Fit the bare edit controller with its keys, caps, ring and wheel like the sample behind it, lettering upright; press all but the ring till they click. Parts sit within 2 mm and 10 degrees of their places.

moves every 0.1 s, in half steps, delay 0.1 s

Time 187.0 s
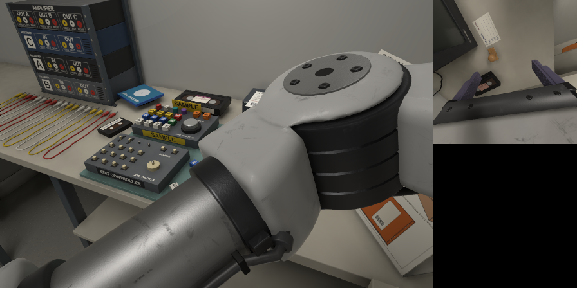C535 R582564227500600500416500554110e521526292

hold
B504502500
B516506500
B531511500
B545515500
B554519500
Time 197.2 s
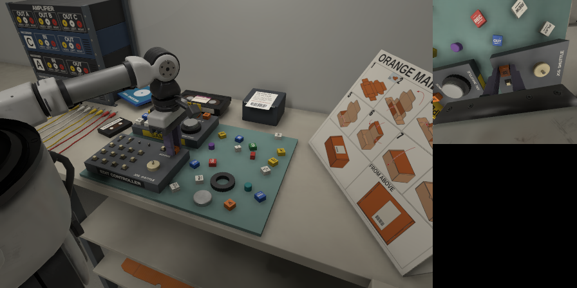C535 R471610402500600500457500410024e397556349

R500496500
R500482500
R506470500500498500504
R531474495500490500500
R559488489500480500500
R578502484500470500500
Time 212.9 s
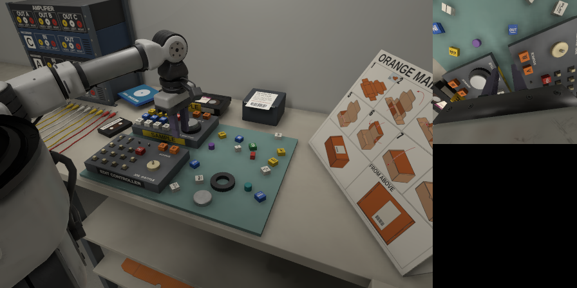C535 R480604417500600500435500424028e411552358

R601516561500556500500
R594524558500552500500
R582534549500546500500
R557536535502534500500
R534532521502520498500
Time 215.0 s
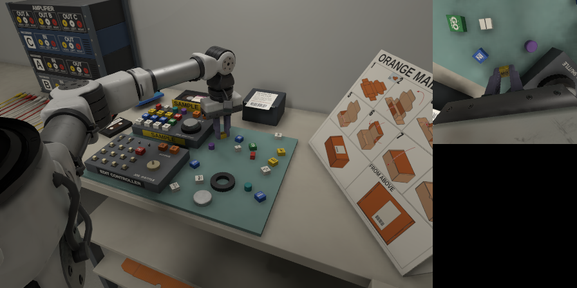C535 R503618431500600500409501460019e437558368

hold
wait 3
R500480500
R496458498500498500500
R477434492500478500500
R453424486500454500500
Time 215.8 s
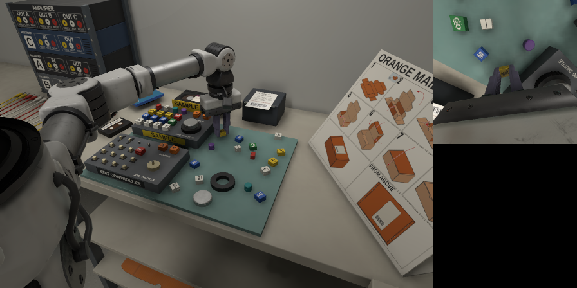C535 R503613430500600500409500458018e435554368

R427428480500426500500
R410442472498410500500
R398458469498402500500e411492465
R394468469498400500500
R392478467498400500500
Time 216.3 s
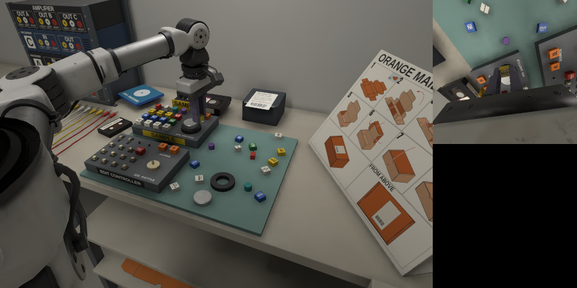C535 R482598425501600501457501410018e414550361

R390486467498400502500
R390492467500400502500
R390498467500400500500
R390506467500400500500
R392514469498402500500
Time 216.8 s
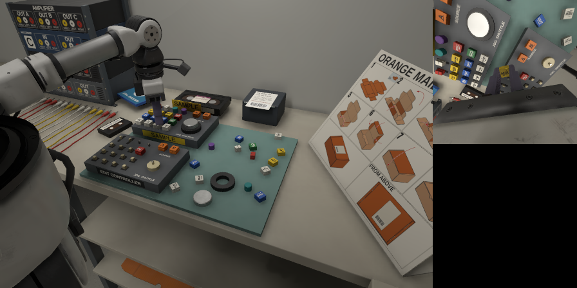C535 R455596416500600501541500409018e394550346

R402524472500410500500
R416532475500422500500e454528446
R441534481500444500500
R467532489498464500500
R486520497500484502500
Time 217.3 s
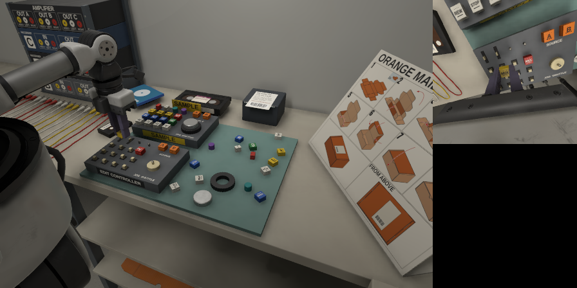C535 R434602410501600500588500453018e384555334

R496512500
R500504500500500500500
R500502500
hold
hold
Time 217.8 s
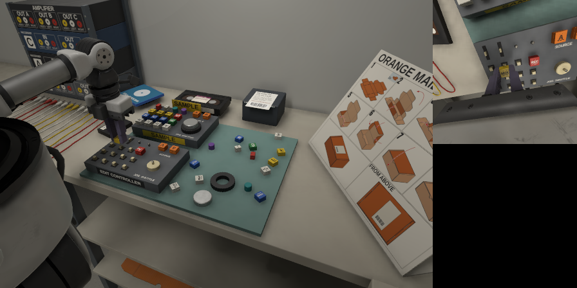C535 R433605410500600500590500457018e384555334

hold
R500510500
R500518500
R500522500
R500518502
R500520500
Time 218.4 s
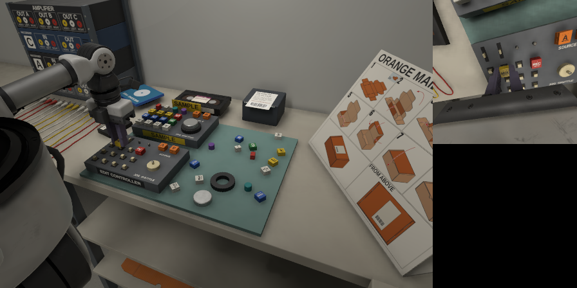C535 R433608410500600500590500457018e384557334

R500522500
R500524500
R500528500
R500530500
hold
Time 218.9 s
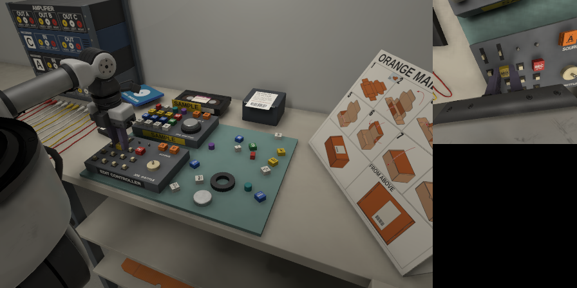C535 R433610410500600501590500457018e384558334

hold
R500516500
R500504500498500500510
R500500500500500500505
hold
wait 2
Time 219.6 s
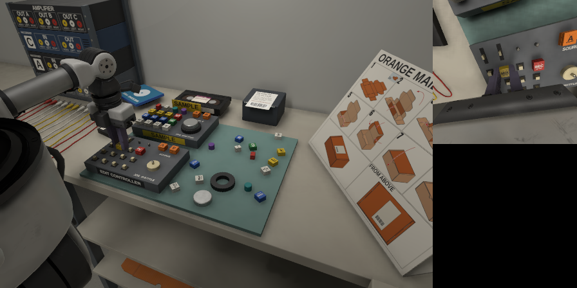C535 R433610410500600501590500457018e384558333

hold
hold
hold
R502498500
R502480500
R508462495500498500503
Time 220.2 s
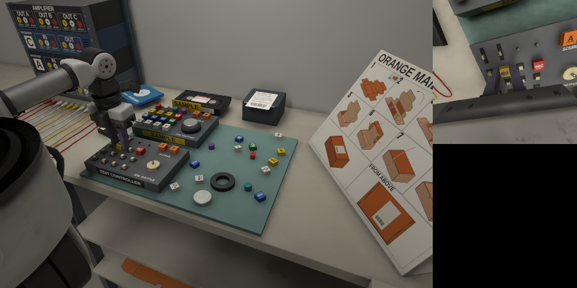C535 R433610410500600501590500457023e384557334

R540464479500492500500
R576480460500484500500
R603494448498476500500
R609498443498470500500e524510528
R611504441500468500500
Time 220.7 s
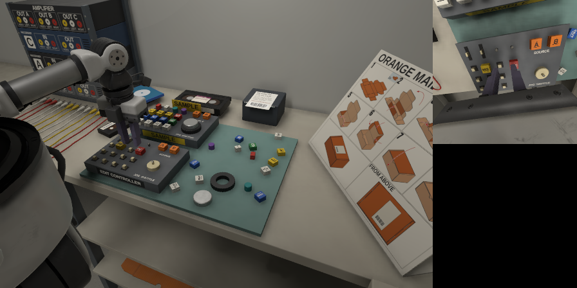C535 R449604402500600500595500469026e387555337

R611508441500466500500
R611512441500466500500
R609516443498466498500
R601522448498468498500
R586528455498472500500
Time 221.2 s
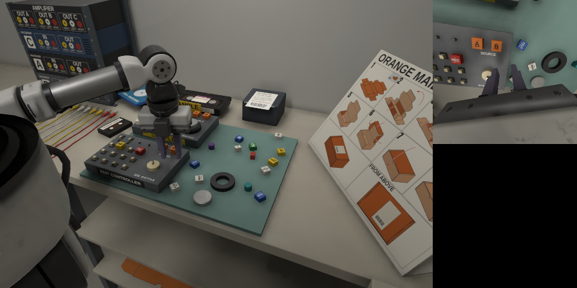C535 R476606387500600500600500497026e396558348

R561528467500480500500
R538526481500488500500
R517520491
R506512499
R500506500
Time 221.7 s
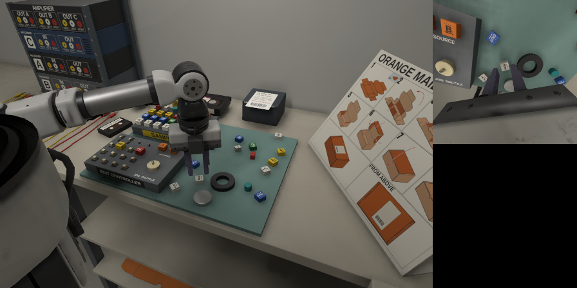C535 R488612381500600500600500509026e402560352

hold
hold
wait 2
R498510500
R498520500
R500526500e496522496
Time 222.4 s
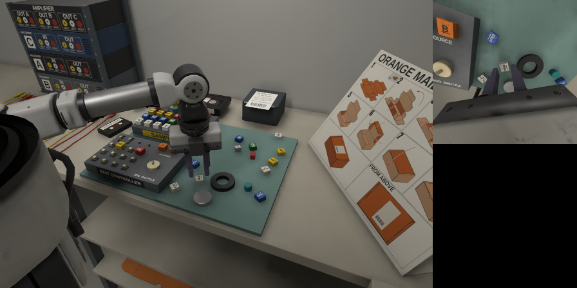C535 R488614381500600500600500509026e402562352

R500522500
R500516500
R500508502502498500473
hold
R502502500500500500500
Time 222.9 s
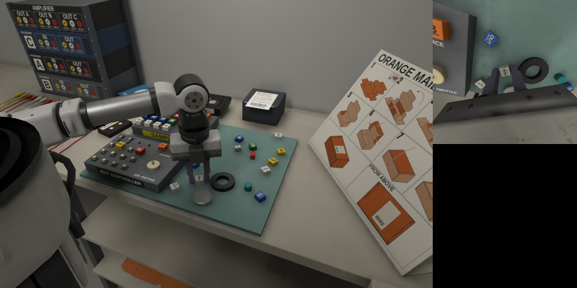C535 R488618381500600500600500510026e402564351

hold
hold
hold
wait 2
R496482500
R488462501500504500500
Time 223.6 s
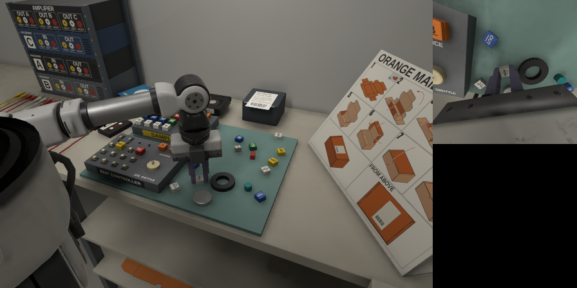C535 R488617381500600500600500510019e402564351

R465444507500522500500
R445440513500544500500
R424444520500566500500
R412454523500582500500
R402466524500590500500e446488445
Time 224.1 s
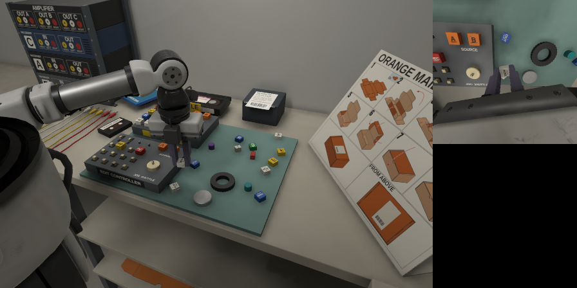C535 R473604385500600500595500468019e392556344

R400474526500592500500
R400482526500592502500
R400486526500594502500
R398490526500594502500
R396494525500594500500
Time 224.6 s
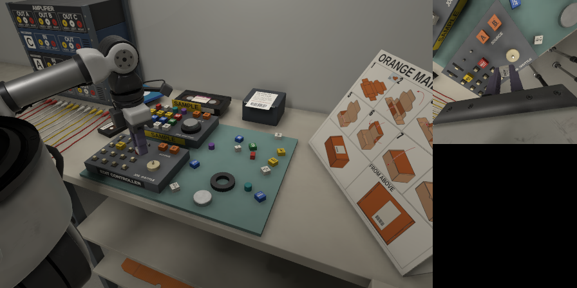C535 R448599391500600500544500410019e381554330

R398500526500594500500
R400506524500592500500e477506460
R406514522500584502500e481512464
R416518521500572502500
R441522515500554502500
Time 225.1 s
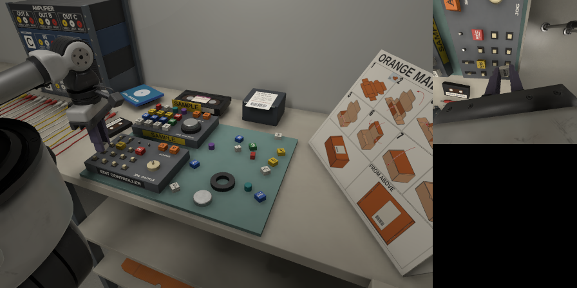C535 R424601397500600500472500404019e376555321

R463522509500534500500
R484516505500518500500
R494508503
R500504500
hold
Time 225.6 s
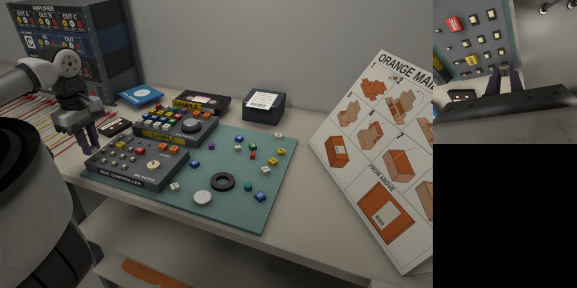C535 R419605399500600500456500410019e375557319

hold
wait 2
R500508500
R500516500
R500520500
R500518500
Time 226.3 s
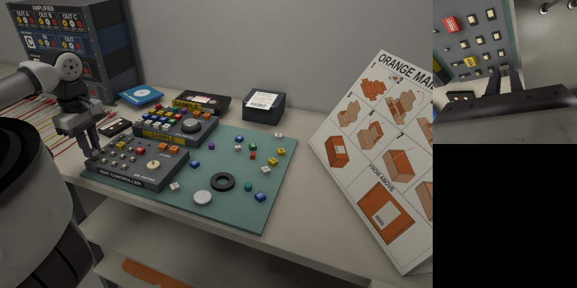C535 R419607399500600500457500410019e375558319

R500520500
R500522500
R500524500
R500530500
R500532500
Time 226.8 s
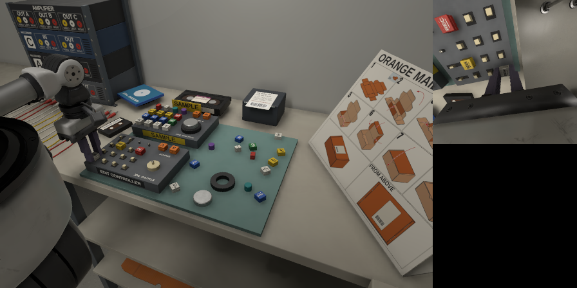C535 R419610398500600501457501410019e375559319

hold
hold
R500516500
R500502500498500500510
R500500500500500500505
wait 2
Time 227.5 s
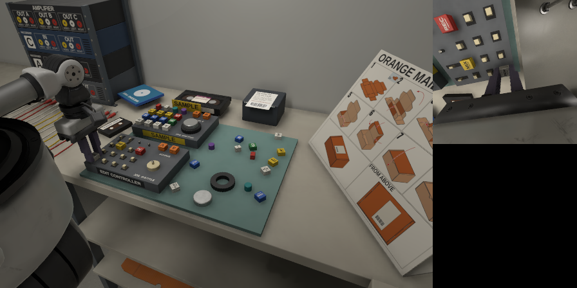C535 R419610399500600500457500410019e375559319

hold
hold
R502496500
R502478500
R506460500500500500504
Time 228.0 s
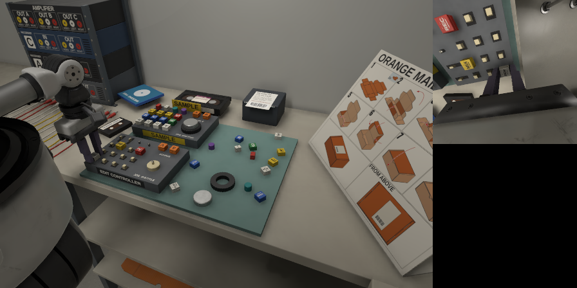C535 R419608399500600500457500410024e375558319

R536452499500504500500
R572456498500508500500
R600468498500512500500e530490555
R610482499500514500500
R615494497498516500500
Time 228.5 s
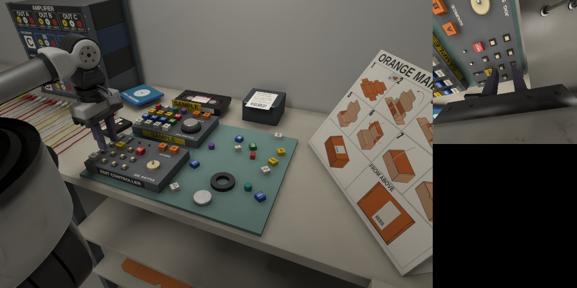C535 R437599398500600501450501413028e380554328

R617500496500518500500
R617506498500518500500
R617512498500518500500
R615520497500516500500
R611528497500516498500
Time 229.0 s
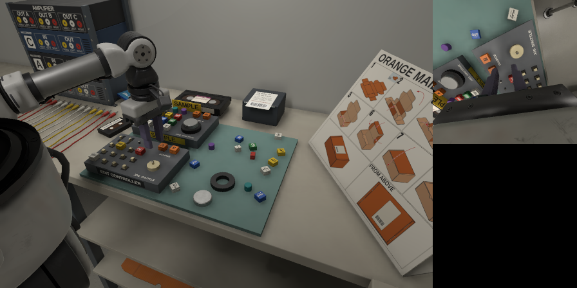C535 R466601397500600500438500422028e393553344

R598538498500516498500
R582546499500514498500e553530540
R556546499500510500500
R530538498500506500500
R510524501
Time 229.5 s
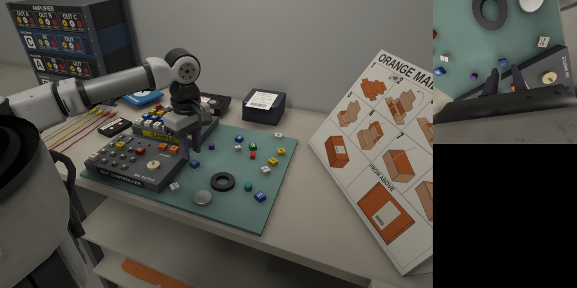C535 R484611397500600500430500429028e404559354

R502512500
R500504500
R500502500
hold
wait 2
R500510500
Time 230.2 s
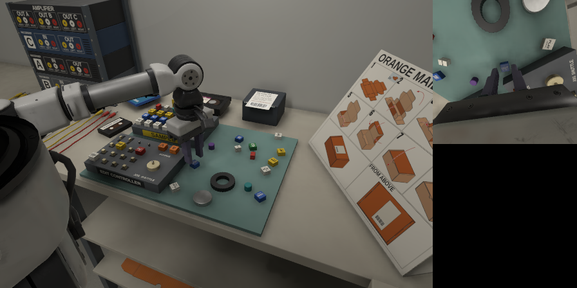C535 R484613397500600500430500429028e404560354

R500520500
R500526500
R500522500
R500516500
R500510500500500500472
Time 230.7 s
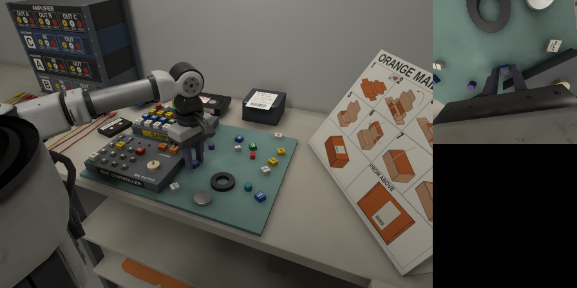C535 R484618397500600500430500429028e404562353

hold
hold
R498500500
hold
hold
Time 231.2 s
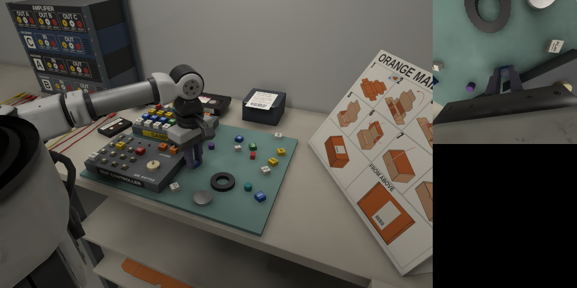C535 R484618397500600500430500429018e404562353

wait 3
R500482500
R500462500500496500500
R490438501500478500500
R472430502500454500500
R443440507500428500500
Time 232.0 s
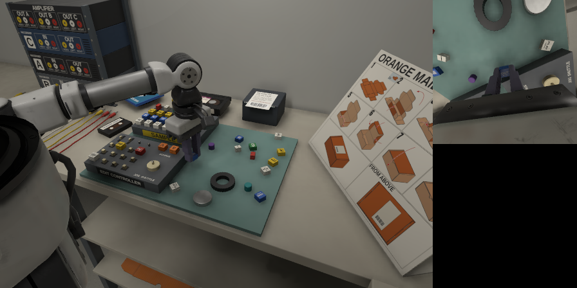C535 R482608397500600500441500419018e402557353

R419460509500412500500e455490464
R405476510500404500500
R401484510500402500500
R401490510500402500500
R399496510500402500500
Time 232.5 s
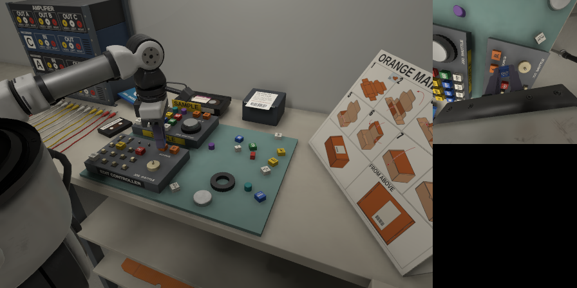C535 R459601399500600500518500402018e390555341

R399500510500402500500
R401502510500404500500e464506453
R407506508500412500500e470514455
R417510507500424500500e475512462
R437514507500446502500
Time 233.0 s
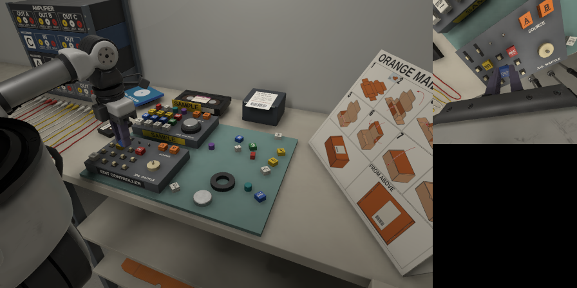C535 R435602402501600500582500443018e381557329

R459516505500466502500
R482510503500484500500
R494508500500494500500
R498504500
hold
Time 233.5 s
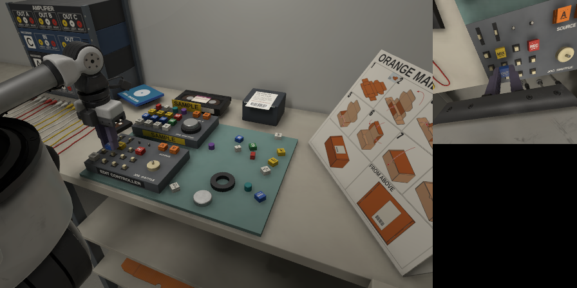C535 R430605402500600500590500457018e379558327

hold
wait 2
R502510500
R502518500
R500522500
R500518502
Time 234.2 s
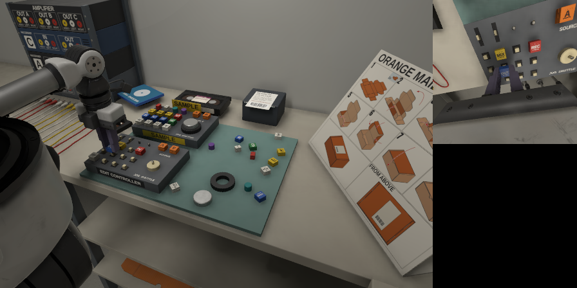C535 R430607402500600500590500457018e380559327

R500518500
R500522500
R500526500
R500530500
R500532500
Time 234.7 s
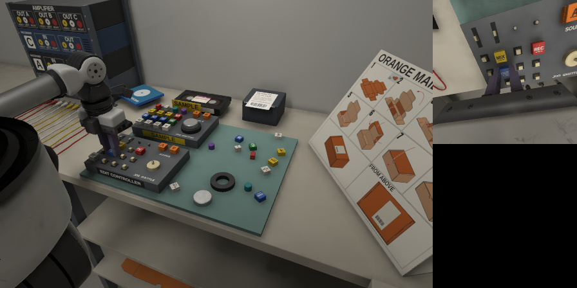C535 R430610403500600501590500457018e380560327

hold
hold
R500516500
R500504500498500500510
R500500500498500500505
hold
